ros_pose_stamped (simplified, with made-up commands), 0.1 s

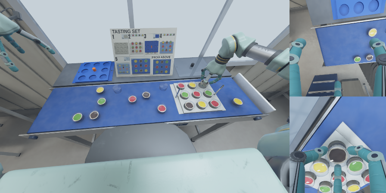R 509 -436 54, 0 0 -100, -98 -21 0, 48, tips 0 -33 146, 28 16 146, -28 16 146. L 520 457 271, 0 0 -100, 39 -92 0, 142, tips 0 82 147, 71 -41 147, -71 -41 147. Base. Camera 99 -6 507, 58 -5 -81, -8 -100 0
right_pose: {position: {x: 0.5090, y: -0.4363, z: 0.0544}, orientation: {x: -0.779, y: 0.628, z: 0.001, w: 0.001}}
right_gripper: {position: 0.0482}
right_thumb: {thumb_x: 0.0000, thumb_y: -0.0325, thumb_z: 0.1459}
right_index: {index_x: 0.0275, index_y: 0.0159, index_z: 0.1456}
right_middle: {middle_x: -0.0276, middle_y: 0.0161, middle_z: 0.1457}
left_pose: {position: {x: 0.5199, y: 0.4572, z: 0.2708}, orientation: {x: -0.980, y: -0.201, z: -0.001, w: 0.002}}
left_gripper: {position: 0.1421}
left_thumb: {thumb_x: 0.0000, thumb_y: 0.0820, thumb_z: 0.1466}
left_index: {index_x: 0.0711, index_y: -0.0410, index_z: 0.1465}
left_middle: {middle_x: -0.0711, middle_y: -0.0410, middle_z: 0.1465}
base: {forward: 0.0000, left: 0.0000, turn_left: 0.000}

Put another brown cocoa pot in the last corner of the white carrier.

right_pose: {position: {x: 0.5092, y: -0.4372, z: 0.0506}, orientation: {x: -0.778, y: 0.628, z: -0.001, w: 0.000}}
right_gripper: {position: 0.0330}
right_thumb: {thumb_x: 0.0000, thumb_y: -0.0198, thumb_z: 0.1418}
right_index: {index_x: 0.0119, index_y: 0.0065, index_z: 0.1396}
right_middle: {middle_x: -0.0126, middle_y: 0.0071, middle_z: 0.1397}
left_pose: {position: {x: 0.5196, y: 0.4573, z: 0.2709}, orientation: {x: -0.980, y: -0.201, z: -0.001, w: 0.001}}
base: {forward: 0.0000, left: -0.0002, turn_left: 0.000}
